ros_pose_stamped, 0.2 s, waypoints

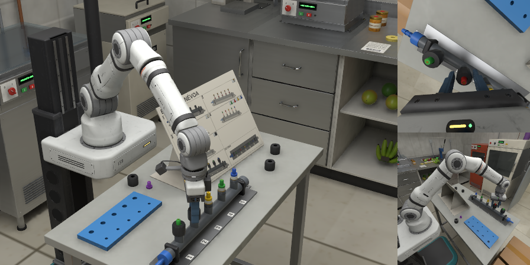R 626 -274 93, -1 0 -100, -62 79 0, 43. Camera 1303 -1326 987, -47 75 -46, 85 53 -1
pose: {position: {x: 0.6265, y: -0.2737, z: 0.0926}, orientation: {x: 0.327, y: -0.945, z: -0.001, w: 0.003}}
gripper: {position: 0.0430}

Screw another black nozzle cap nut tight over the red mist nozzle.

pose: {position: {x: 0.6264, y: -0.2736, z: 0.0927}, orientation: {x: 0.567, y: -0.824, z: -0.003, w: 0.002}}
